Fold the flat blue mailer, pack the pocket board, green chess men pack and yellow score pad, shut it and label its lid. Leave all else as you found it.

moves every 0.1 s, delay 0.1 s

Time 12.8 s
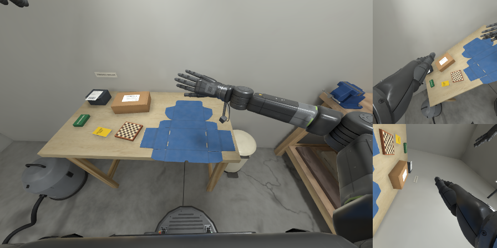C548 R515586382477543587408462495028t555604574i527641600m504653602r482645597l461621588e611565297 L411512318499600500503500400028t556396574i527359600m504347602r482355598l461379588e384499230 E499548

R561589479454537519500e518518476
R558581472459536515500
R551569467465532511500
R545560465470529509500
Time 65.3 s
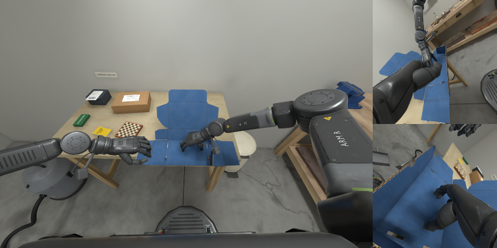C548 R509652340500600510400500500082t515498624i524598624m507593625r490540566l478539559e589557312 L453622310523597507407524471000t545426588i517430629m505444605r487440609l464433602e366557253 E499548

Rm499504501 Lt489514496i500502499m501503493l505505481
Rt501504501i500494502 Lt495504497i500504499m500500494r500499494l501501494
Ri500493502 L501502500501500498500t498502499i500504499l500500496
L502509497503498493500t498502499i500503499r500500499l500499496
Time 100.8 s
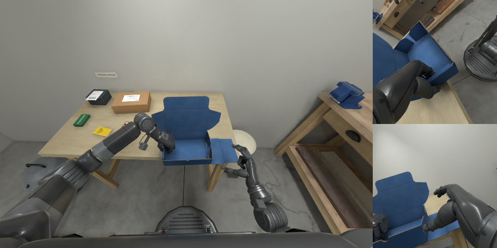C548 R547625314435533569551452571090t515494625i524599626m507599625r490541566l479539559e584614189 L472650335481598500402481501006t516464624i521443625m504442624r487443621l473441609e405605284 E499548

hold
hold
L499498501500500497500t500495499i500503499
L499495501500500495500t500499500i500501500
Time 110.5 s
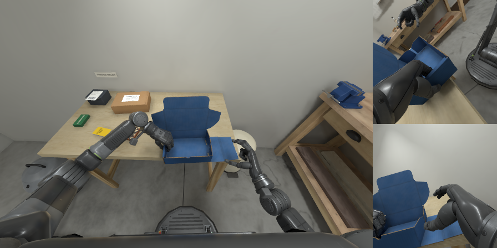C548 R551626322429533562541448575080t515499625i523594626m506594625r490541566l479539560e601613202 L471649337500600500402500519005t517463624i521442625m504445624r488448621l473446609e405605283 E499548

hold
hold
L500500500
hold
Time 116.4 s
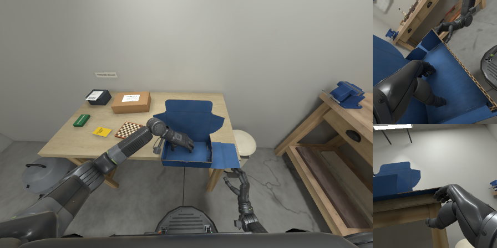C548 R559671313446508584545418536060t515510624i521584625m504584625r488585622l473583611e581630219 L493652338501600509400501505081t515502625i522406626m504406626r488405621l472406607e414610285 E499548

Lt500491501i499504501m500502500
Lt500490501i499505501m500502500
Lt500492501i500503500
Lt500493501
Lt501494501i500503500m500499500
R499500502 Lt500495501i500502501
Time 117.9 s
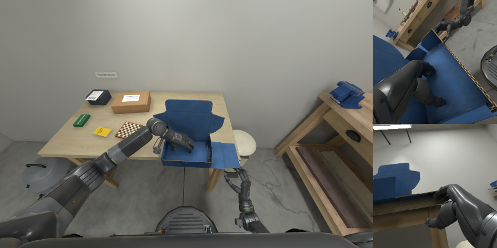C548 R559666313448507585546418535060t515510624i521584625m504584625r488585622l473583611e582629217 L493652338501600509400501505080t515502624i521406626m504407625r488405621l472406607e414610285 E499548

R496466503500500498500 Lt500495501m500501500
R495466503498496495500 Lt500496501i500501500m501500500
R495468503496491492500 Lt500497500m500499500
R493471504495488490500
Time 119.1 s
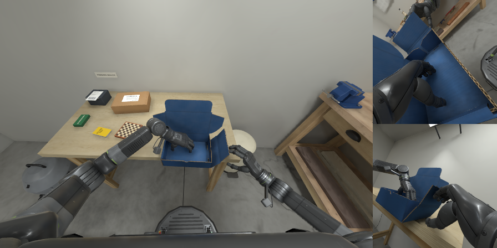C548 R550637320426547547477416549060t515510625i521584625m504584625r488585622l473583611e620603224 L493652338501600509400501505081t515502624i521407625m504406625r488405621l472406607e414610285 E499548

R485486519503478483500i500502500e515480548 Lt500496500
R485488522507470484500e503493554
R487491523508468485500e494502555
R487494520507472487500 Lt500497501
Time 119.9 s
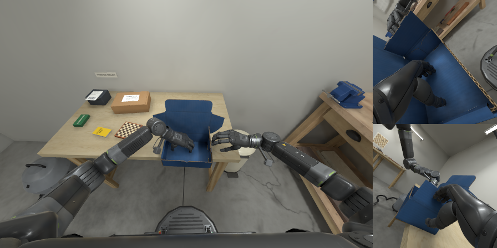C548 R538632331427568506432427504060t515510625i521585625m504584625r488585622l473583611e621598262 L493652338501600509400501505081t515502624i521407625m504406625r488405621l472406607e414610285 E499548

R474510502500499496500 Lt500496500
R476509502500501494500
R481507501499501490500i500500499
R485506501499500486500i500499500m500502501
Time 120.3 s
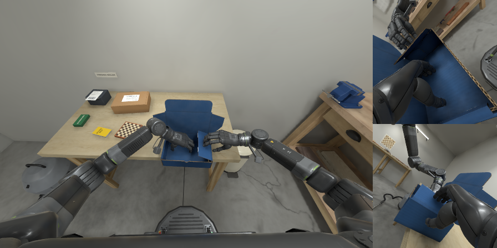C548 R529635332431572503428431503060t515510625i520586625m504583625r488585622l473584611e616600268 L493652338501600509400501505081t515502624i521406625m504406625r488405621l472406607e414610285 E499548

R490505501499500482500m500502501 L498504500t500497501
R491505501499500480500 L498499500
R492505501499500480500 L498491500
R493505501499500481500 L499483500
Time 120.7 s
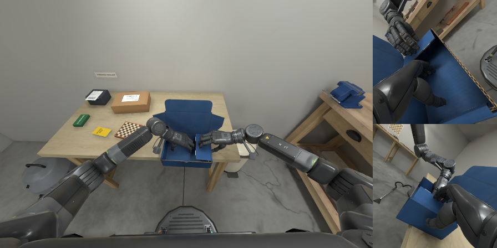C548 R526638332451587502413451503061t515509624i520585625m504585626r488585622l473584611e617595273 L493652338500600509400500505079t515500625i521406625m504406625r488405621l472406607e414610285 E499548

R495503500500501487500 L499482500t500501500i500499500
R497501499500501493500
R499500499500500498500m500499500
hold
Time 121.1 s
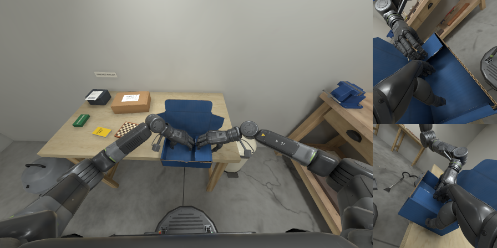C548 R525640332464593502407464504061t515509624i520585625m504586626r488585622l473584611e617590278 L493647338501600509400500505080t515500625i521406625m504406625r488405621l472406607e413608286 E499548

Rm500498499
hold
hold
L499499498
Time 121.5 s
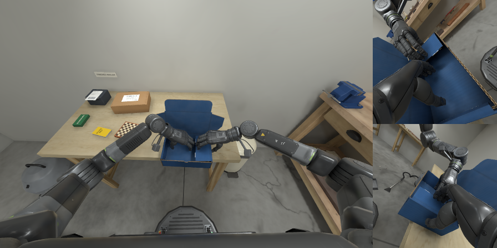C548 R525640332464593502407464504061t515509624i520585625m504585625r488585622l473584611e617590278 L493647338501600509400500505080t515501625i521406625m504406625r488405621l472406607e413608285 E499548

Ri501499500
Rm500498500 L499499498
Rm500497500
hold
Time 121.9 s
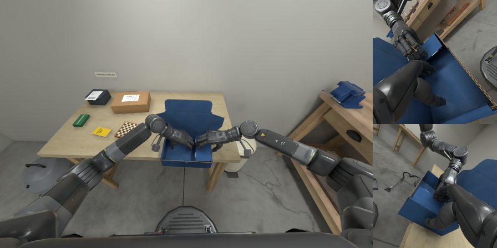C548 R525640332464593502407464504061t515509624i521584625m504585625r488585622l473584611e617590278 L493647337501600509400500505080t515501625i521406625m504406625r488405621l472406607e413608285 E499548

hold
Rt500501500
R499500498500500498500t500500499i500496500m500499500r500496500 L499492499t500498499i500505500m500504500r500504500l500504502
R496503498500500492500i500495500m500500501r500495500l499502499 L499471499t500493499i500510500m500509500r500510500l500510502
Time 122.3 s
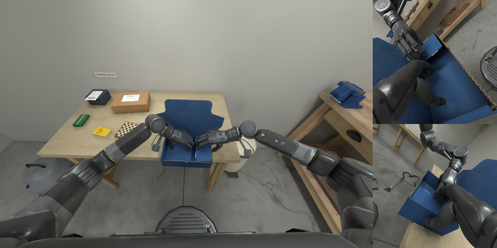C548 R525640332464593502407464504061t515509624i521584625m504585625r488585622l473584611e617590278 L493647337501600509400500505080t515500625i521406625m504406625r488406621l472406607e413608285 E499548

R494505499499500486500t500502500i500499500r500494500l499501499 L494454498499500500500t500489500i500513500m500512500r500512500l500511502
R495507499499500484500t500508501i500498500m500498500l499497498 L481456497498500500500t500487500i500513500m500512500r500512500l500511500
R497508499499500484500t500510500i500497500m500497499 L465472495496500500500t500488500i500512500m500512500r500512500l500511500
R498508499500500484500i500496500m500496499r500498500l499497498 L452486494495500500500t500490500i500505500m500507500r500510500l500503500
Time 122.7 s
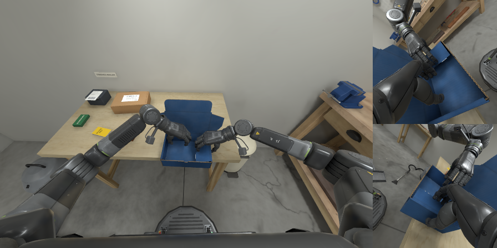C548 R524642332481598501402481504056t515511624i521581625m504584626r488579622l473580611e615587283 L488632337500600507400500505052t515488624i521421625m504420625r488420621l473421609e410604288 E499548

R498509499500500484500i500496500r500497500l500498499 L451497493494500500500t500492500i500505500m500505500r500505500l500504500
R499509499499500485500t500506500i500495500m500497500r500497500l500497500 L463512495495500501500t500497500m500504500r500503500
R500509499499500487500t500506500m500497500r500497500l500497500 L479525497t500497500m500503500
R501509499499500488500t501506500i500497500m500497500r500497500 L493535498t500496499i500502499
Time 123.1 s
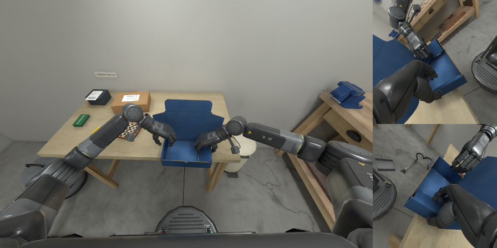C548 R525645332501600500400501504047t515516624i521576625m504580625r488576622l472577609e612584289 L473633334500600500400500504036t515479624i521428625m504428625r488428621l473426609e400601283 E499548

R502509499500500490500t501508499i500496499m500497500r500497500l500497500 L498534499t500501500i501500500
R501508499500500492500t501509499i500495499m500497500r500497500l500497500 L501523499t500501500
R502506499500500494500t500509499i500495500m500497500 Lt500501501i500500501
R501505499500500496500t500509499i500495500m500496500r500498500l500498500 Lt500499500
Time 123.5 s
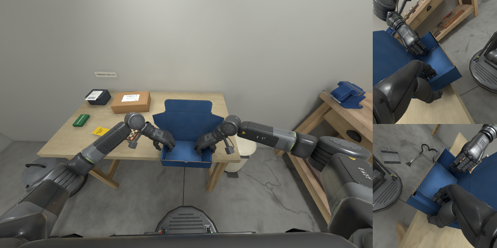C548 R526649332514599500401514504038t515521624i521572624m504576625r488572622l472574609e608583293 L471645334500600500400500505035t515479624i521428625m504429625r488428621l473426609e400605279 E499548

R501505499500500497500t500510499i500495500m500496500r500497500l500497500
R501504498t500512498i499494499m500496499r500497500l500497500
R502502498t501513497i499494499m500496499r500496500l500497500
R502501498500500502500t501513497i500493499m500496500l500497500
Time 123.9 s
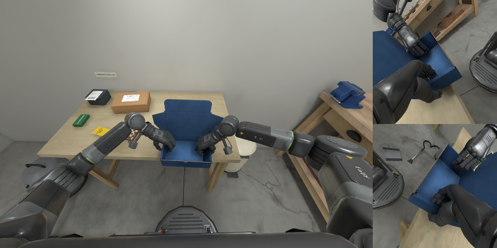C548 R527650332518598500402518505029t515526624i521568625m504571624r488569622l472571609e607583294 L471645334500600500400500505034t515478624i521429626m504429625r488428621l473426609e400605279 E499548

R503501499500500503500t501514497i500492499m500496500r500497500
R504500499500500504500t501515496i500490498r500497499l500498500
R504500498500500505500t501516496i500489498m500495499r500496499l500498500
R504499498500500506500t502517495i500488497m500495499l500497500
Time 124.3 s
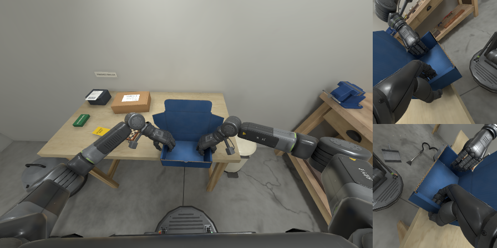C548 R528650332514599500401514505025t515528623i521567625m504569625r488567622l472568609e608584293 L472645334500600500400500505034t515477624i521429626m504429625r488428621l473426609e400605279 E499548

R504499498500500507500t502518495i499487497m500494499
R504498499500500508500t502519494i499486496m500494498r500497499
R504497499501500508500t502520494i499486496m500494498l501499500
R504497499501500508500t502521493i500485495m500493497r500496499
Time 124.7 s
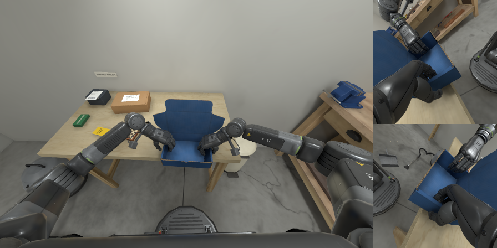C548 R529650332504600500400504505022t515530623i521567625m504567625r487566621l472565609e611584289 L472644334500600500400500505034t515477624i521429626m504429625r488428621l473426609e400605279 E499548

R503497499501500508500
R503497499500500507500t502522493i499483495m501492498l500499500
R502498499500500505500t501520493i499483495r501496499l500498500
Rt501520493i499483495m500493498r501496499
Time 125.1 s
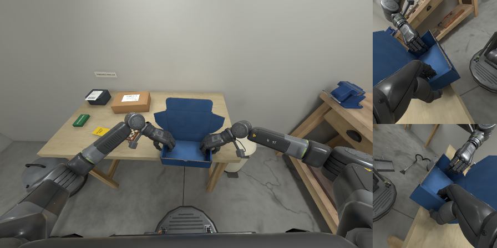C548 R530649332495600500400495505013t516536622i521564625m504564624r487564621l473564609e614585285 L471644334500600500400500505034t515477624i521429626m504429625r488428621l473426609e400605279 E499548

R500499499t501519492i499482493m500492497r500496499l500497500
Rt502519492m500492497r500497499
Rt502518492i499483493m500492497r500499500l500497500
Rt502520491i499482493r500499500
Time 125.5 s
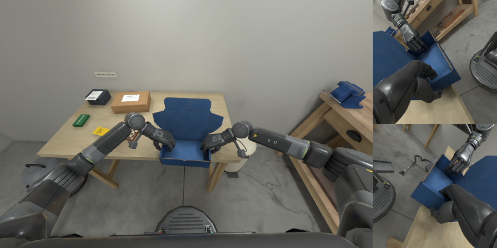C548 R530649332493600501400493505004t515541621i521559624m504560623r488560620l473561609e615586284 L471645334500600500400500505034t515477624i521429626m504429625r488428621l473426609e400605279 E499548

Rt503521491m500492497r500498500
Rt503523489i500481492m501491496l500498500
R499498497
Rt503524489i500480492r500497499
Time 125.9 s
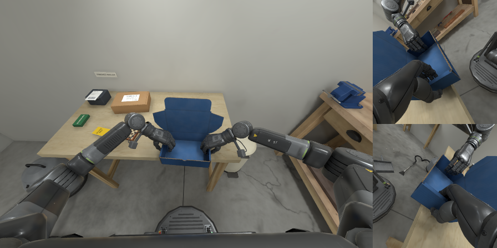C548 R530649332494600500400494504003t515541621i521559624m504559623r488560621l472559609e615586285 L471645334500600500400500505034t515477624i521429626m504429625r488428621l473426609e400605279 E499548

hold
Rl500498499
hold
hold
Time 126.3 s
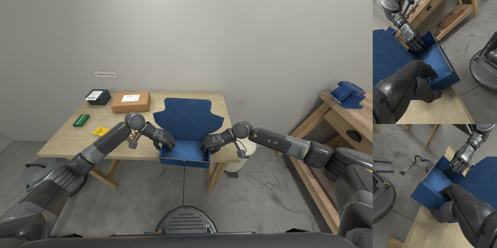C548 R530649331494600500400494504003t515541622i520559625m504559623r488559620l472558609e615585284 L471645334500600500400500505034t515477624i521429626m504429625r488428621l473426609e400605279 E499548

L498500501500502500500t500496500i500506500m500505500r500505500l500505500
L497502504500503500500
L496503506500504500500t500496500i500507500m500505500r500505500l500505500
L497503505500503499500t500496500i500507500m500505500r500505500l500505500
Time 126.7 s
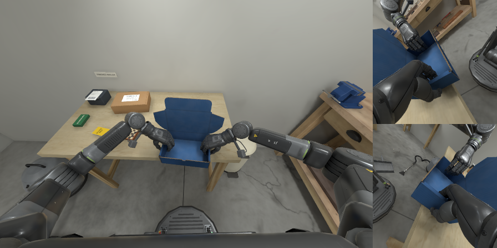C548 R530649331494600500400494504003t515541622i520559625m504559623r488559620l472558609e615585284 L471645335500600500400500507026t515474624i521434626m504433625r488433621l472431609e401604280 E499548

L498501503500502499500t500496500i500507500m500505500r500505500l500505500
Lt500496500i500507499m500505500r500505500l500506500
Lt500496500i500507499m500505500r500505500l500506500
Lt500496500i500506500m500505500r500505500l500506500
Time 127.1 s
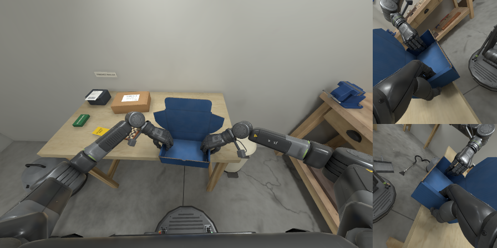C548 R530649331494600500400494504003t515541622i520559625m504559623r488559620l472558609e615585284 L470646337501600500400501510014t515470624i521442626m504439626r488439622l472437609e402604281 E499548

R500499503t502523489i500479490m500491496r501497499 L500499502t500496500i500501500m500506500r500505500l500506500
R501499508500499501500 L499499507500499501500t500496500i500499499m500506500r500505500l500506500
R501498517500498501500 L499499514t500499500i500503499m500501500r500506500l500506500
R502498524500497500500 L500499519500498500500t501487496i499511497m500503498r500502499l501503499
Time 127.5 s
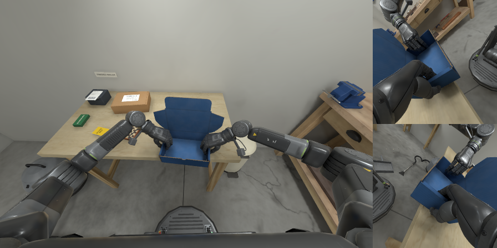C548 R530649333493600500400493504003t517540622i524559625m504558623r488558620l472558608e614586285 L470646339500600500400500509008t516466625i521443625m504444627r487444622l472444610e402604282 E499548

R502499530 L500500524500497500500t502474489i499517494m501507495r501505498l501503499
R502499532500497500500 L499500526500496500500t504465482i498520491m501509494r501506497l501503499
R501499530500497500500 L499499525500496500500r501505498
R501498527500497500500t499523489i495480491l501500500 L499499523501497500500t503466483i497521491m500509496
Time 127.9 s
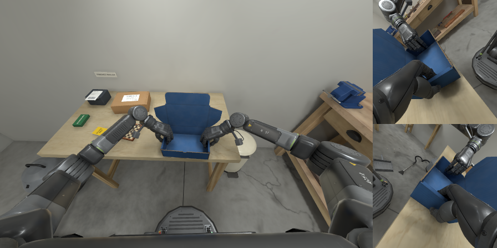C548 R530649345493600500400493500003t517540622i525558625m504558623r488558620l472558608e608587290 L471646348500600499400500506004t516464624i524446626m505445625r488445622l473446610e407603287 E499548

R501498521 L499500517501497500500
R501498514501498500500 L500499512i496521490
R501499506
hold
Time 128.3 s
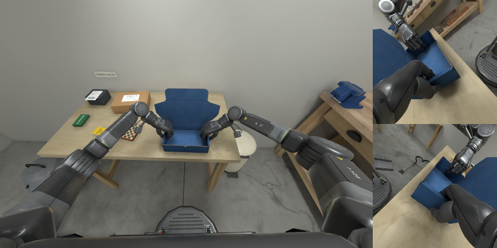C548 R530649352493600500400493497003t514540622i518559625m504558624r488558620l473558609e602587295 L471646354501600500400501503004t515465624i521447626m504446625r488445622l472446610e411601290 E499548

hold
hold
R499499499500501492500t501516494i502486494m501493497r500498499
R497500499500501484500t500511497i502488496m501494498r500499500l500501500
R496503500500500480500t499507498i502490497m501495499
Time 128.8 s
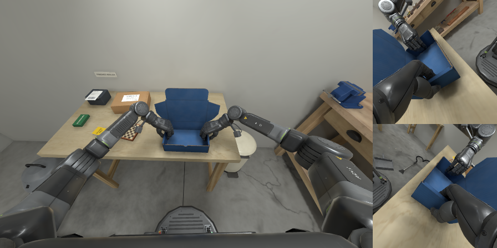C548 R530649353495600500400495497004t514540622i519559625m504559624r488558620l473558609e602587296 L471646354501600500400501503004t516465624i521447626m504446625r488445622l472446610e411601291 E499548

R497505499501500482500t499506498i500492497m500496499r499500500
R499504499501500489500t499506498i500491497m500498499r499501501
R501502498500500495500t499506498i499492497l500501500
Rt499505498i499493497m500499499 Lt504466483l502504499
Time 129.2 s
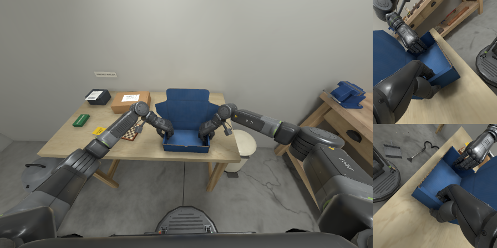C548 R530650353518598501402518498005t515538623i521558625m504558624r487558621l473559609e597582301 L471646354501600500400501503004t516465624i521447626m504445625r488445622l472446610e411601291 E499548

Ri499494498m500499500r500499500
Ri500493498
R502500499500500501500t499502499i500496499m500499500 Lt501482493i499511495m500504498r500503499l501502499
R502497499500500504500t500500501i500499500m500499500r500501500 Lt499500500i500501500m500501500r500501500l499500500
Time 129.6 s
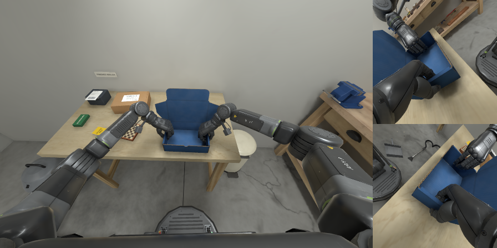C548 R530650353519598501402519498006t515538623i521559625m504559624r487558621l473560609e597582302 L471646354501600500400501503004t516465624i521447626m504446625r488445622l472446610e411601291 E499548

R502495499500500506500t500499501i500501500m500501500r500502500l500501500 Lt500501500i500499500m500499500r500499500l500499500
R502494499500500506500t500498500i500501500r500503500l500502500 Lt500501500i500499500m500498500r500498500l500498500
R502496499500500505500t500497499i500501499m500502499r500503500l500503500 Lt500501499i500498499m500498499r500497500l500498500
R501497499i500502499m500502499r500504500l500503500 Lt500502500i500498500m500497500r500497500l500498500
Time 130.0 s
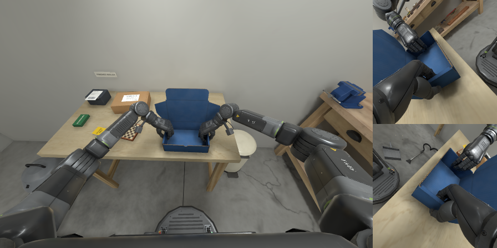C548 R530649353513599501401513498010t515536624i521561626m504560624r487560621l473561609e598583300 L471646354500600500400500503008t516467624i522444626m504444625r488444622l472444610e411601291 E499548

Rt500492501i500507500m500508500r500508500l500508500 Lt500507500i500487500m500492500r500492500l500492499
Rt500492501i500507500m500509501 Lt500509500i500484499m500490500r500492499l501491499
Rt500493501i500504500m500505501l500505500 L500499499t499506500i499489499m500492500r500491500
Rm500500501l500502500 Lt499502500i499498499r500495500l500492500
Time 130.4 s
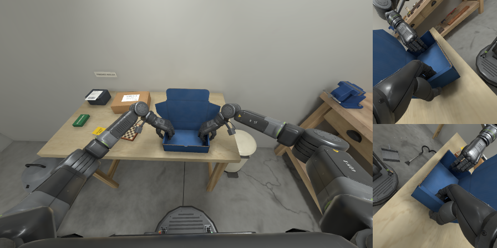C548 R530648353510599501401510498023t515529624i521568625m504568624r487568621l473568609e599583300 L471646354500600500400500503023t516473624i522433626m504436625r488436622l473437609e411601290 E499548

R499497499t500496500i500501500m500501500r500502500l500503500 L500497499t500501500i499501500m500497500r500496500l499493500
R499483498t501491500i500507500m500507500r500507500l500508500 L500483499t500507500i500495500m500492500r500492500l499489500
R500466498t501487500i500512500m500513500r500513500l500512500 L499467500t500512500i500489500m500487500r500488500l500489500
R501455499t500484500i500515500m500515500r500514501l500513501 L497459500t500516500i500485500m500484500r500484500l500484500
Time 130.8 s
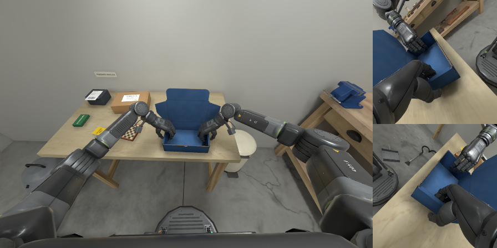C548 R530647353510599500401510498033t515523624i521571625m504571625r487571621l473573609e600582300 L471644354500600500400500503033t515477624i521429625m504429625r488429622l472427609e411601291 E499548

R504458498500501501500r500511500 L493465499m500489500
R512471496500503505500m500505500 L485477499500501500500
R521485495500505508500l500503499 L478489500
R521501495500505507500 L480502500500501500500e490495497
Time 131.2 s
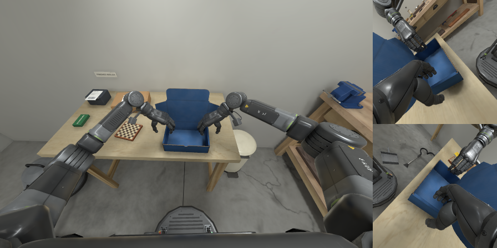C548 R532631352508600501400508499063t515508624i521585625m504586625r487586622l472586610e604576299 L468631354500600500400500503063t515492624i521414625m504414625r488413622l472411609e408596292 E499548

R514508496500503505500 L487509500
R506509498 L494509500
hold
R499500499500500500500 L500500499
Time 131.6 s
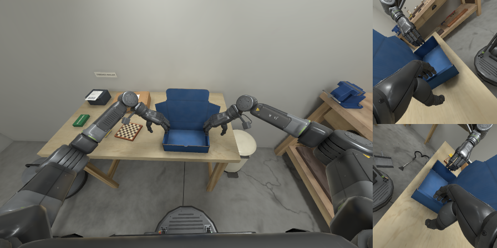C548 R538633351500600501400500504064t515507624i521586625m504586625r487587621l472589609e610578294 L462633355500600500400500504064t515493624i521414625m504414625r488413622l472411609e405595291 E499548

R499499498
R501503498 L499503498500501501500
R502507499500500498500 L498507499500500502500
R503510499500500497500 L497510499500500503500
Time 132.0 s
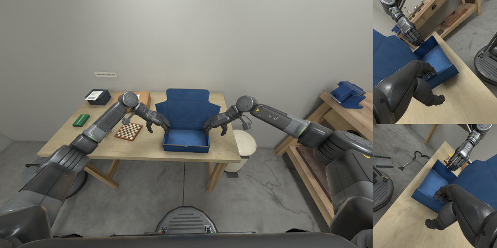C548 R538634351500600500400500504064t515507624i521586625m504586625r487587621l472589609e610578293 L462634355500600500400500504064t515493624i521414625m504413625r488413622l472411609e405595291 E499548

R503512499 L495513499500500504500
R504513499499500497500i500499501 L495515499
R505514500499500496500m500499502 L495515500499500504500m501502501
Ri500497501 L495515500
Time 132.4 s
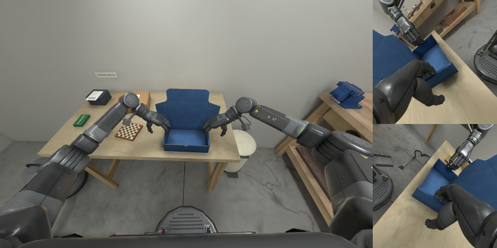C548 R538635352501600502400501504066t515507624i521589625m504587624r487587621l472589609e609579295 L462635356499600501400499505067t515493624i521411625m504412624r488413622l472411609e405596292 E499548

R504511500i500496500 L495512500i501505501
R502502500498500498500i500495500m500498503 L497503499498500502500m500503503
R499490499498500501500i500494500 L500490499498500500500i500506501
R499477496 L500478496i500506500m500504502
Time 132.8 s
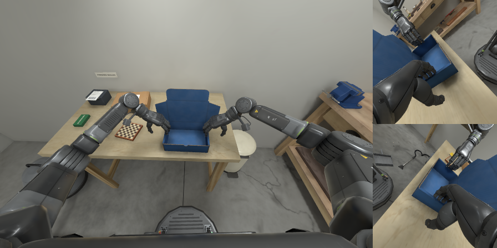C548 R538635352501600502400501504066t515507624i521589625m504588624r487587621l472589609e609579295 L462635356500600501400500505067t515493624i521411625m504412624r488413622l472411609e405596292 E499548

R498467492i500496500m501497501 L500468492i500505500
R499473491i500501500m500500499 L500473491i500499499m500500499
R499486494i500502500 L500487493500500500500i500497500m500498499
hold
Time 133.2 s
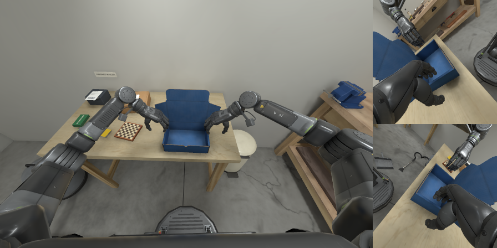C548 R538626349500600501400500504063t515507624i521584625m504585626r487587621l472589609e612575292 L462626353500600500400500505062t515493624i521417625m504416626r488413622l472411609e403593291 E499548

Ri500501500 L500500500
Ri500501500
hold
hold
